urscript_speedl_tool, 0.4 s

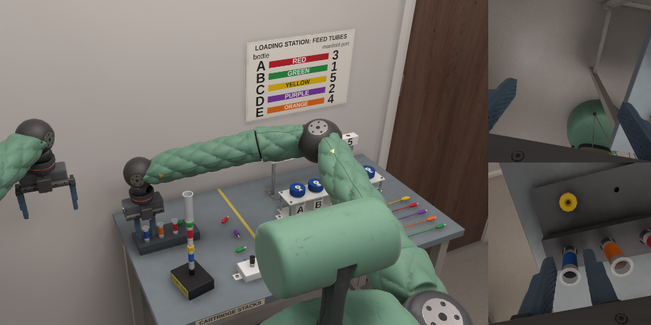R -280 943 1195, 0 100 0, 91 0 42, 30. L -490 771 1071, 0 100 0, 93 0 36, 110. Camera 1008, 1 50 86, 100 -1 0

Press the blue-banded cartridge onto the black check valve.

speedl(in_tool([0.001, -0.001, 0.000, 0.00, 0.00, 0.00]), a=5) # right
rq_move(255) # right
speedl(in_tool([0.000, 0.000, 0.000, 0.00, 0.00, 0.00]), a=5) # left
rq_move(0) # left
